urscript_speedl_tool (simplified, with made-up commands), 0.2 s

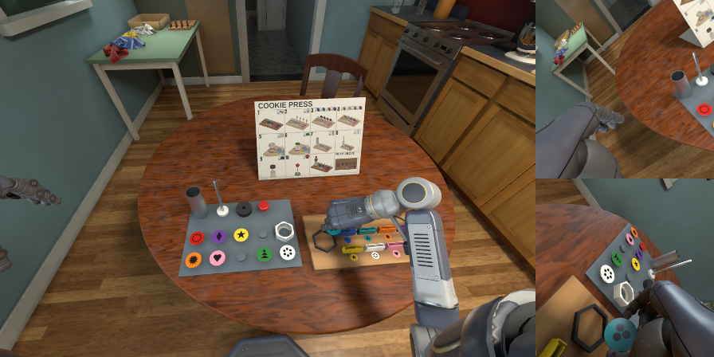R 192 543 317, -5 95 31, -99 -2 -10, 26, tips 16 18 124, 15 74 125, 7 44 65, -10 42 57, -22 41 52. L -391 310 179, 0 100 0, 8 0 -100, 96, tips 15 12 123, 21 -106 124, 4 -106 125, -13 -107 122, -28 -104 102. Base. Camera 1391, 0 73 68, 100 0 0

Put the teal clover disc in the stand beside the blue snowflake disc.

right: speedl(in_tool([-0.014, -0.211, 0.009, 0.00, -1.09, -0.01]), a=5)
right: rq_move(224)
right: set_thumb([0.000, 0.000, 0.000])
right: set_index([0.000, 0.000, 0.000])
right: set_middle([0.000, 0.000, 0.000])
right: set_ring([0.000, 0.000, 0.000])
right: set_little([0.000, 0.000, 0.000])
left: speedl(in_tool([0.000, 0.000, 0.000, 0.00, 0.00, 0.00]), a=5)
left: rq_move(0)
left: set_thumb([0.000, 0.000, 0.000])
left: set_index([0.000, 0.000, 0.000])
left: set_middle([0.000, 0.000, 0.000])
left: set_ring([0.000, 0.000, 0.000])
left: set_little([0.000, 0.000, 0.000])
set_base([0.000, 0.000, 0.00])
